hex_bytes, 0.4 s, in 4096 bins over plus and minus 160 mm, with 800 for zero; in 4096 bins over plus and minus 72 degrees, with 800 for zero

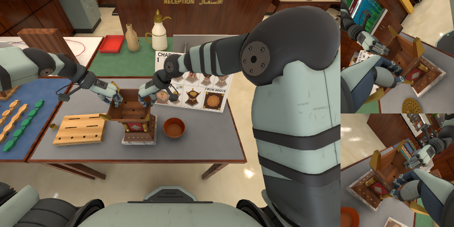R -86 430 341, -3 100 0, -100 -3 1, 4, tips 13 32 104, 20 48 105, 7 49 106, -8 36 47. L -230 431 340, 0 100 1, -100 0 0, 5, tips 12 -31 104, 19 -48 106, 5 -49 105, -9 -36 47. Base. Head 0 55. Camera 657, 0 82 57, 100 0 0

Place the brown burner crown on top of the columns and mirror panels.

8077FB82F800800800FFF800800800800800800800800800800800800800805842800800800FFF800800800800800800800800800800800800800800800800800
